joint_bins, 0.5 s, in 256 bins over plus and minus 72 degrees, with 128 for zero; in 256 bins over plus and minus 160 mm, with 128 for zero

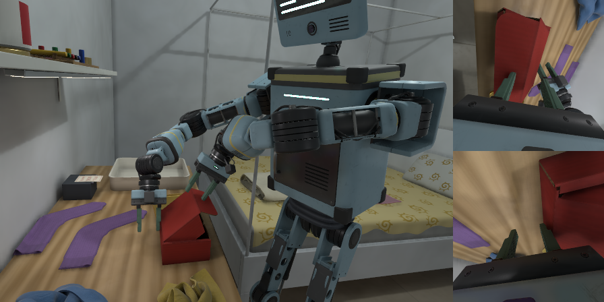R joints 68 45 -84 80 91 -48 -43, 509 -226 52, 16 44 -88, -94 34 -1, 46. L joints 93 -10 -106 95 52 -75 4, 374 -163 175, 47 -18 -86, 81 -29 50, 52. Torso joints 513. Base. Camera 796 560 523, -57 -78 -24, -82 57 7

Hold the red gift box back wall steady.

128 128 128 128 128 128 128 107 126 127 124 126 126 131 130 108 128 128 128 128
